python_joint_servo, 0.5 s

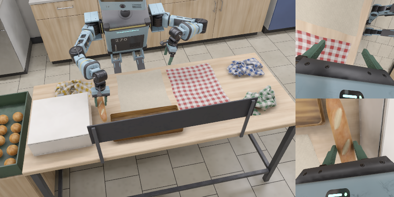R joints 118 26 -83 57 74 -90 25, 697 -268 82, 16 -14 -98, 8 -99 15, 49. L joints 113 65 -67 125 104 -92 -29, 409 247 143, 0 -26 -97, -100 1 0, 110. Torso joints 363. Base. Camera 1980 -170 1386, -69 11 -71, 20 98 -3
right.servo_j([2.064, 0.455, -1.451, 0.996, 1.286, -1.568, 0.435])
right.gripper.move(0.049)
left.servo_j([1.966, 1.140, -1.176, 2.188, 1.817, -1.599, -0.508])
left.gripper.move(0.110)
torso.move(0.363)
base.move(0.000, 0.000, 0.000)

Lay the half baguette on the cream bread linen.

right.servo_j([2.055, 0.558, -1.460, 1.342, 1.314, -1.590, 0.473])
right.gripper.move(0.046)
left.servo_j([1.965, 1.142, -1.176, 2.187, 1.816, -1.597, -0.510])
